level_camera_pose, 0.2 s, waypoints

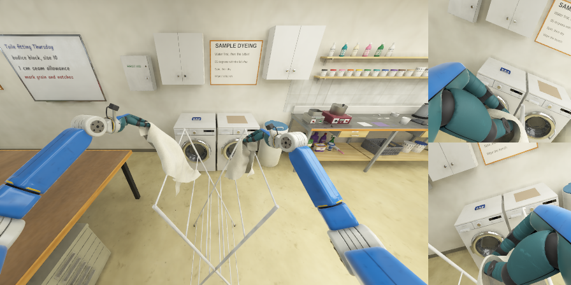R 155 358 594, -80 51 30, 35 0 94, 0, tips 16 40 123, 16 55 125, 6 45 63. L -310 284 610, 76 47 45, 51 0 -86, 0, tips 14 -42 123, 17 -55 125, 6 -45 62. Base. Head 0 32. Camera 1743, 0 53 85, 100 0 0
R539590399420551530535500594000t500500500i500500500m500500500 L423571403576547545551500414000t500500500i500500500m500500500 B500500500 E500500

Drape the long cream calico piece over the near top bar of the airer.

R556593400419551529534500594000t501513495i503485494 L406587403577545546551500414000t503487495i502515494m500500501 B501500500 E501500
